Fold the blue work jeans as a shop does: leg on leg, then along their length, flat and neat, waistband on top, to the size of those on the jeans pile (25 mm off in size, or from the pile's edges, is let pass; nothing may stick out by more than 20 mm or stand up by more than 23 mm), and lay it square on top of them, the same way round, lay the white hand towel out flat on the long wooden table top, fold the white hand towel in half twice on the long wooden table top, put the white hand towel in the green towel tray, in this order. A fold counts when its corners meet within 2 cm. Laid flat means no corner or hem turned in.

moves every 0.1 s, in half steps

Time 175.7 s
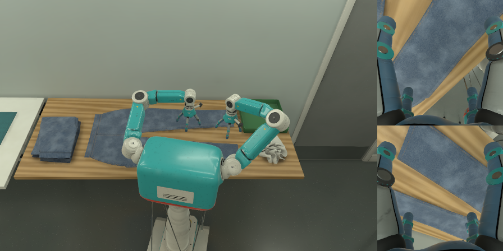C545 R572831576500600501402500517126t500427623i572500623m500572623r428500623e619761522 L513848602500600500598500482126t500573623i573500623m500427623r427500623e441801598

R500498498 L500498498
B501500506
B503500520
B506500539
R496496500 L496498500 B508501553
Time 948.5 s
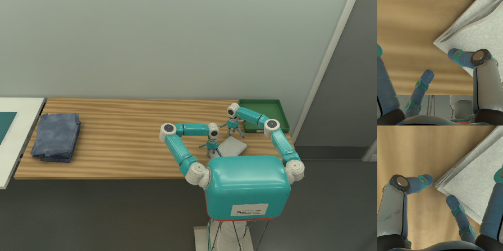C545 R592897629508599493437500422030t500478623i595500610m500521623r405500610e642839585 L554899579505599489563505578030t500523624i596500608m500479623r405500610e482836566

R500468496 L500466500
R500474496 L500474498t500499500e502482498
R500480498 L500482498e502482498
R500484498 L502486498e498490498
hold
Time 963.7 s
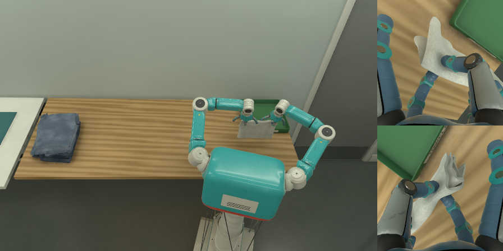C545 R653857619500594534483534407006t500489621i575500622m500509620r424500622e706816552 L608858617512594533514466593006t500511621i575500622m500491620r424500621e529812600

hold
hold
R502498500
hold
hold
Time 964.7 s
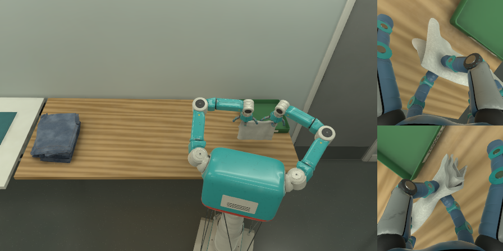C545 R654857618500594534482534408006t500489621i575500622m500509620r424500622e706816550 L608858616512594532515466593006t500511621i575500622m500491620r424500621e529812599

hold
R498498500 L498498500
R496500504
hold
L497494494
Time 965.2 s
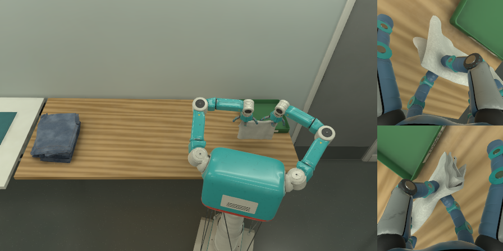C545 R653857618500594534482534408006t500489621i575500622m500509620r424500622e706816551 L608858616512594533515466593006t500511621i575500622m500491620r424500621e529812600

L498496498
hold
hold
R502496496 L500496496
L502496498
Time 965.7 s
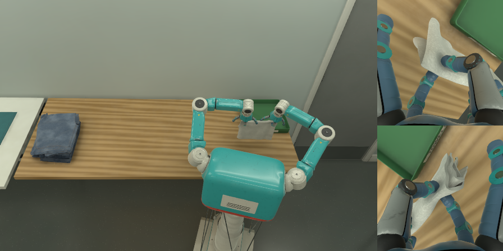C545 R653857619500594534483534408006t500489621i575500622m500509620r424500622e706816551 L607858617512594533514466593006t500511621i575500622m500491620r424500621e529812600

R502498498
hold
hold
hold
hold
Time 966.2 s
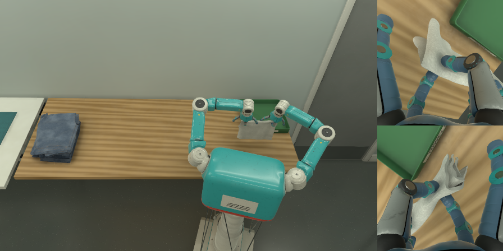C545 R653857618500594534483534407006t500489621i575500622m500509620r425500622e706816551 L608858617512594533514466593006t500511621i575500622m500491620r424500621e529812600

hold
hold
hold
hold
hold
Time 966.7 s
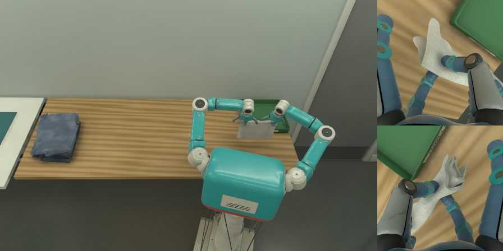C545 R653857618500594534483534407006t500489621i575500622m500509620r425500622e706816551 L608858617512594533514466593006t500511621i575500622m500491620r424500621e529812600

hold
hold
hold
hold
hold
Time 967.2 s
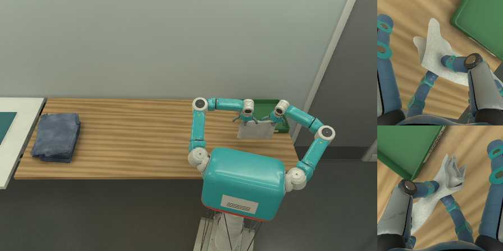C545 R653857618500594534483534407006t500489621i575500622m500509620r425500622e706816551 L608858617512594533514466593006t500511621i575500622m500491620r424500621e529812600

hold
hold
hold
hold
hold
